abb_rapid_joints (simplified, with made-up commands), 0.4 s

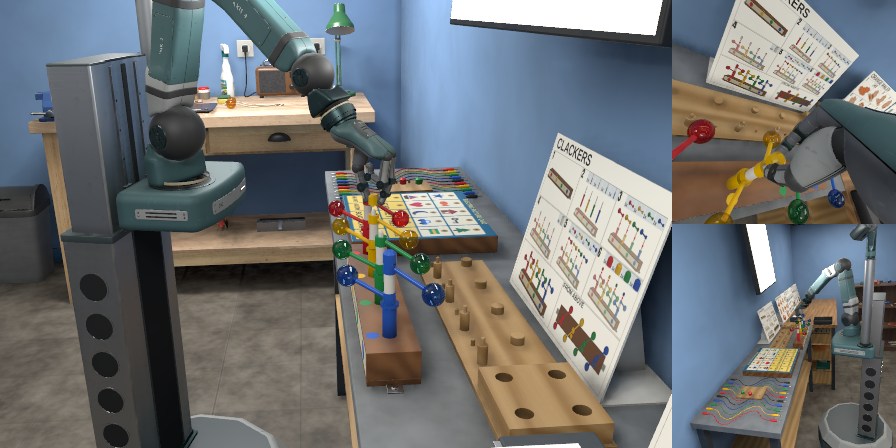R joints 23 4 127 12 0, 495 -165 205, 0 0 -100, 92 -39 0, 6, tips 17 32 124, 16 60 125, 6 45 63. Torso joints 618. Base. Camera 657 -1295 541, -19 93 -32, 98 19 -2
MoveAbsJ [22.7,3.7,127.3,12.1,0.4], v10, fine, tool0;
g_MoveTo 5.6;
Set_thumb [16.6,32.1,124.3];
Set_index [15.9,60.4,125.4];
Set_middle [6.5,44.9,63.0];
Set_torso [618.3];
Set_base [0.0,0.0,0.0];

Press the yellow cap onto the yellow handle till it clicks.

MoveAbsJ [22.9,3.8,127.4,11.6,-0.2], v10, fine, tool0;
g_MoveTo 0.0;
Set_thumb [18.6,56.1,115.3];
Set_index [19.9,37.4,115.4];
Set_middle [6.5,45.0,63.1];
